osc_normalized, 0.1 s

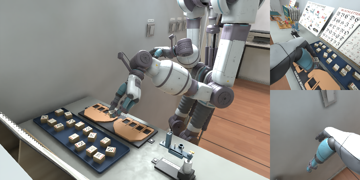R 335 -85 145, 82 -3 -57, -4 -100 0, 119, tips 21 -14 152, 30 130 154, 6 130 155. L 589 359 75, 65 8 -75, 20 -98 7, 8, tips 22 -38 153, 24 -77 154, 9 -55 79. Base. Camera 684 1030 474, -23 -88 -41, -97 23 4

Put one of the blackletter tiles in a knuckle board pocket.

[0.000, 0.000, 0.000, 0.000, 0.000, 0.000, -1.00, 0.000, 0.000, 0.000, 0.000, 0.000, 0.000, 0.000, 0.000, 0.000, -0.048, -0.013, -0.001, -0.003, -0.001, 0.107, 1.00, 0.000, 0.000, 0.000, 0.000, 0.000, 0.000, 0.000, 0.000, 0.000, 0.000, 0.000, 0.000]
